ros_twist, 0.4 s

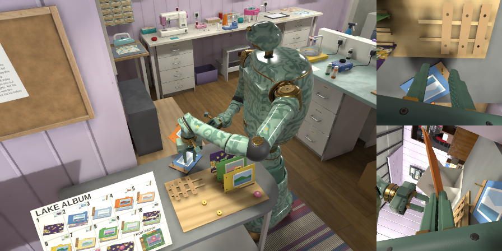R 430 59 131, 82 55 13, 40 -40 -82, 1. L 506 270 143, 3 -4 -100, 100 4 3, 31. Base. Camera 566 1094 936, -7 -81 -59, -99 13 -7

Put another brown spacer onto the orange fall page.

right_twist: {linear: {x: -0.010, y: 0.044, z: -0.087}, angular: {x: 0.45, y: 0.85, z: -0.14}}
right_gripper: {position: 0.000}
left_twist: {linear: {x: 0.018, y: 0.086, z: -0.140}, angular: {x: 0.07, y: 0.09, z: 0.37}}
left_gripper: {position: 0.033}
cmd_vel: {linear: {x: 0.000, y: 0.000}, angular: {z: 0.000}}
